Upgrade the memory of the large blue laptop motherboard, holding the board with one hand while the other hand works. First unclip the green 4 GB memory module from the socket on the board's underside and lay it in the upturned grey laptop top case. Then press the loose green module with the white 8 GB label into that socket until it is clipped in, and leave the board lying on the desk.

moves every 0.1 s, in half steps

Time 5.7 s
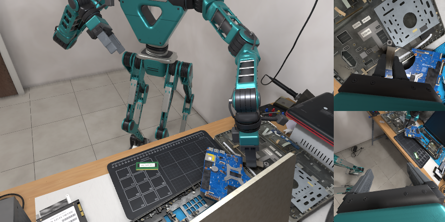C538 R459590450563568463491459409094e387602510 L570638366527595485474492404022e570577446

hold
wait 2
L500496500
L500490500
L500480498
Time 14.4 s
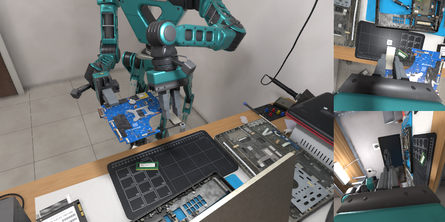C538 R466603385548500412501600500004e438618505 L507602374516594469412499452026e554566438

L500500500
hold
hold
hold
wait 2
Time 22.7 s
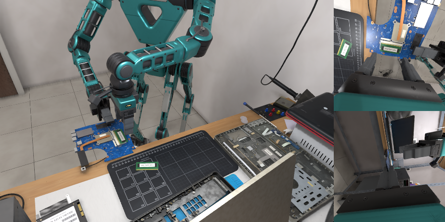C538 R455641408547503412503400498004e397615518 L470629393496600502452497588069e528573439

L497518496498500498500
L493528497495500497500
L493534495495500497500
L491532495495500497500
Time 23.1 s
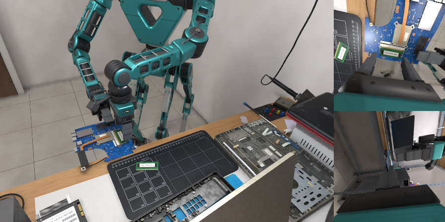C538 R455641408547503412503400498004e398615518 L468636392499600499452500588069e525575440

L493524497
L498516498498500498500
L500512500
L500510500
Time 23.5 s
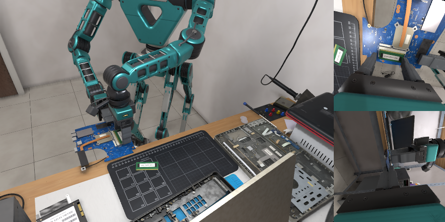C538 R455641408547503412503400498004e398615518 L468639392500600498452502588069e523576441

L500508500
L498504502
L499504504
L497504507
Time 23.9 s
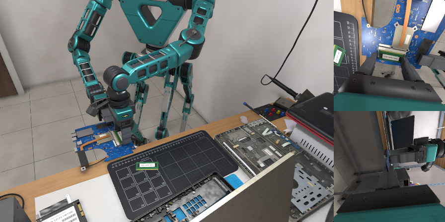C538 R455641408547503412503400498004e398615518 L467640392500600498452502588069e523576441

L497504507
L497504507
hold
L499502504505500503500
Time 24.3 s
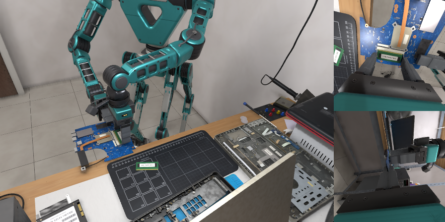C538 R455641408547503412503400498004e398615518 L467640393499600498452501588069e523577441

L499500504511500506500
L500500502513500506500
L500502500511500504500
L500504498507500503500
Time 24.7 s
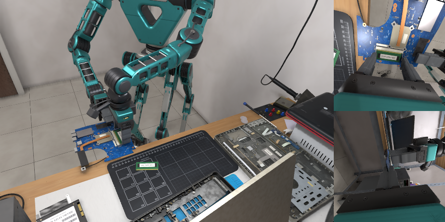C538 R455641408547503412503400498004e397615518 L467639393495600506452492587069e521576442

L501504496
L503506493
L505506493
hold
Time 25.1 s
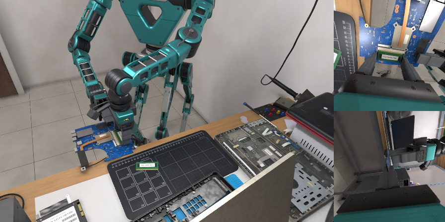C538 R455641408547503412503400498004e398615518 L467639392495600507452492587068e520576442

L504504497
L504500497
L506494499500500498509
L518494509498500488500
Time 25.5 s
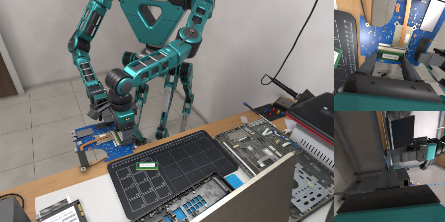C538 R455641407547503412503400498004e398615518 L468639392497600507452492587070e520575442

L526498520499500480500
L519504515500500486500
L507506505
L500506502
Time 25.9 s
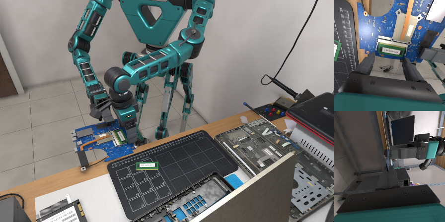C538 R455641408547503412503400498004e398615518 L471640395505600506452497587077e522576441

L498506500
L498506498
hold
L498500500
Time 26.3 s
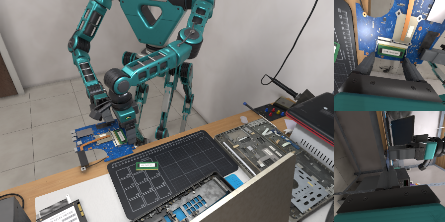C538 R455641408547503412503400498004e398615518 L471640395505600506452497588077e521576442

L500500500500500500478
L500500500
hold
hold
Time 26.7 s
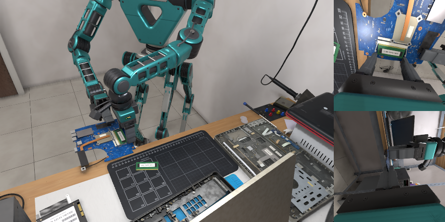C538 R455641408547503412503400498004e398615518 L471640395505600506452497588067e521576442

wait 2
L500498500
hold
L500494500
L500490498
L501486492
